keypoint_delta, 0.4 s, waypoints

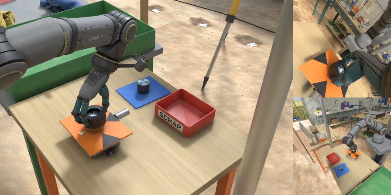R -121 534 615, 0 100 0, -68 0 -74, 49, tips 13 9 104, 17 70 105, 3 71 106. Base. Camera 616, 0 61 79, 100 -1 0

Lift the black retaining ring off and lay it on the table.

R500490500492500487508500512t501516498i500489499m500493498 B500500500
